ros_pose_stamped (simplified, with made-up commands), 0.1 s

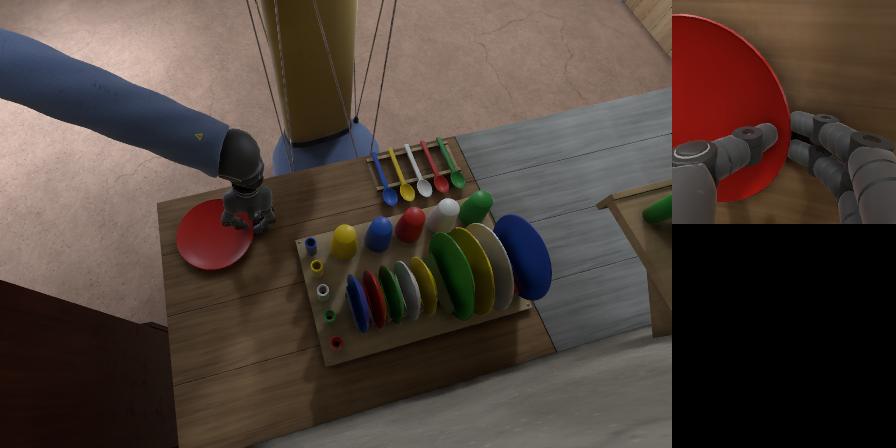R 546 -390 22, 0 -15 -99, 7 99 -15, 8, tips 0 -18 175, 15 13 177, -15 13 177. Base. Camera 983 -314 927, -37 14 -92, 33 94 1
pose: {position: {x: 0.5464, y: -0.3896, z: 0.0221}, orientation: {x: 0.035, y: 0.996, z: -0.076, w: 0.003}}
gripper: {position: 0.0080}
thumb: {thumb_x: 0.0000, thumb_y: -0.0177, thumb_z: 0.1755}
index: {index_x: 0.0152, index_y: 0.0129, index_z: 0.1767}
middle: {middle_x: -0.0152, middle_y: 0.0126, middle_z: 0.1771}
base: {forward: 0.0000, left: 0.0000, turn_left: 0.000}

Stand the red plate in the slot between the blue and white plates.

pose: {position: {x: 0.5460, y: -0.3923, z: 0.0293}, orientation: {x: 0.035, y: 0.997, z: -0.076, w: 0.003}}
gripper: {position: 0.0000}
thumb: {thumb_x: 0.0000, thumb_y: -0.0064, thumb_z: 0.1709}
index: {index_x: 0.0152, index_y: 0.0044, index_z: 0.1741}
middle: {middle_x: -0.0152, middle_y: 0.0033, middle_z: 0.1744}
base: {forward: -0.0001, left: 0.0000, turn_left: 0.000}
